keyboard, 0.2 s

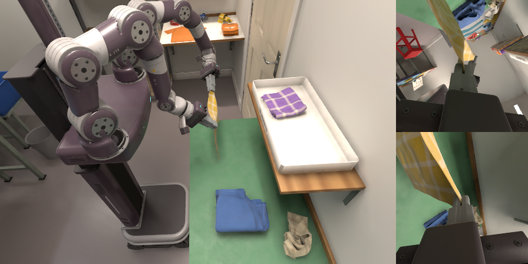R 19 628 620, 74 67 6, 67 -74 -3, 2. L 20 627 856, 2 38 -93, 71 -66 -25, 2. Base. Camera 1653, -5 73 68, 100 7 0

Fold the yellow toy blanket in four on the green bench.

R> f9 L> f9 x2
